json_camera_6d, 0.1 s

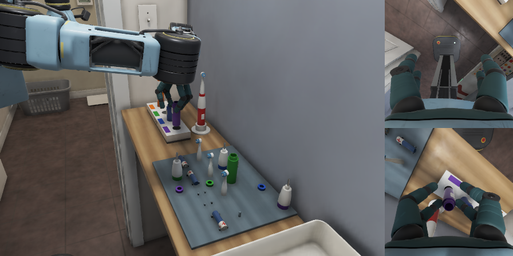R -63 -73 905, -12 93 34, -84 -28 47, 39, tips 19 -27 131, 19 28 131, -19 20 130, -19 -20 130. L -352 -194 791, -2 88 48, 83 28 -48, 112, tips 19 66 131, 19 -66 131, -19 -66 131, -19 66 131. Base. Camera 494, 2 -88 -48
{"right": {"position": [-0.063, -0.073, 0.905], "rotation": [-0.532, 0.229, -0.815, -0.838, -0.280, 0.468], "gripper": 0.039, "thumb": [0.019, -0.027, 0.131], "index": [0.019, 0.028, 0.131], "middle": [-0.019, 0.020, 0.130], "ring": [-0.019, -0.020, 0.130]}, "left": {"position": [-0.352, -0.194, 0.791], "rotation": [0.558, -0.388, 0.733, 0.829, 0.284, -0.481], "gripper": 0.112, "thumb": [0.019, 0.066, 0.131], "index": [0.019, -0.066, 0.131], "middle": [-0.019, -0.066, 0.131], "ring": [-0.019, 0.066, 0.131]}, "base": [0.000, 0.000, 0.000]}

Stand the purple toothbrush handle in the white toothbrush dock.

{"right": {"position": [-0.063, -0.072, 0.905], "rotation": [-0.530, 0.235, -0.815, -0.840, -0.280, 0.466], "gripper": 0.039, "thumb": [0.019, -0.027, 0.131], "index": [0.019, 0.027, 0.131], "middle": [-0.019, 0.012, 0.127], "ring": [-0.019, -0.012, 0.127]}, "left": {"position": [-0.352, -0.194, 0.791], "rotation": [0.558, -0.389, 0.733, 0.829, 0.283, -0.482], "gripper": 0.112, "thumb": [0.019, 0.066, 0.131], "index": [0.019, -0.066, 0.131], "middle": [-0.019, -0.066, 0.131], "ring": [-0.019, 0.066, 0.131]}, "base": [0.000, 0.000, 0.000]}
